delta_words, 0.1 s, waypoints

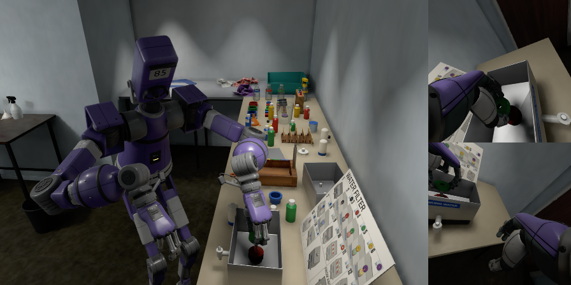R -161 623 636, 0 100 0, 64 0 -77, 54, tips 15 12 124, 24 81 125, 6 81 125, -10 40 66. L 96 661 710, 0 100 0, -35 0 94, 39, tips 15 -20 124, 24 -72 125, 6 -75 125, -10 -43 56. Base. Camera 818, -2 43 90, 100 4 0

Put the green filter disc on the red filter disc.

R right 0 tipaway 0t500500500i500500500m500500500r500500499 L down 7 close 15t500484496i500504499m500511497r500501500 B500500500
